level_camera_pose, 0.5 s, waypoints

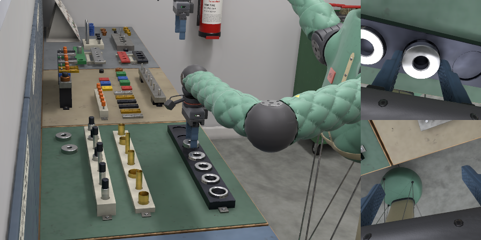R 18 432 2036, 0 100 0, -14 0 99, 110. L 67 690 1609, 0 100 0, -22 0 97, 51. Base. Camera 737, 2 36 93, 100 -5 0
R505608759500600500486500599110 L517672652500600500478500597051 B500500500

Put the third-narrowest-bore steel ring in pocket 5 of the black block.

L517675652500600500478500597043
